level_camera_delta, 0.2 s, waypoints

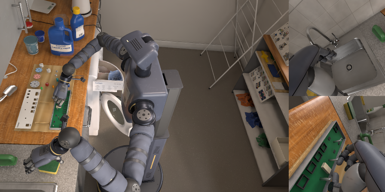R -349 1374 1060, -40 91 -7, 10 -3 -99, 10, tips 18 29 107, 18 63 108, 6 45 63, -10 43 56, -22 42 51. L -253 1029 496, 0 100 0, 99 0 17, 96, tips 15 12 123, 21 -106 124, 4 -106 125, -13 -107 122, -28 -104 102. Base. Camera 1431, 10 76 65, 99 -13 0

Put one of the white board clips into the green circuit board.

R490490537507492496499t500501500i500501500m500498507r500499504l500499503 L500500500 B500500500
